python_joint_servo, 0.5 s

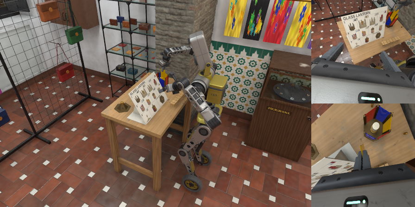R joints 103 41 -87 103 -95 97 83, 481 -178 249, 27 -11 -96, -36 -93 0, 2. L joints 95 133 -40 132 -35 81 -22, 205 335 406, 66 -41 -63, -58 -81 -9, 110. Torso joints 433. Base. Camera -295 1506 1223, 36 -72 -59, -89 -45 -1
right.servo_j([1.797, 0.713, -1.521, 1.806, -1.653, 1.694, 1.446])
right.gripper.move(0.002)
left.servo_j([1.662, 2.324, -0.705, 2.302, -0.613, 1.411, -0.379])
left.gripper.move(0.110)
torso.move(0.433)
base.move(0.000, 0.000, 0.000)

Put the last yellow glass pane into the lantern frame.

right.servo_j([1.815, 0.623, -1.528, 1.364, -1.698, 1.701, 1.232])
right.gripper.move(0.000)
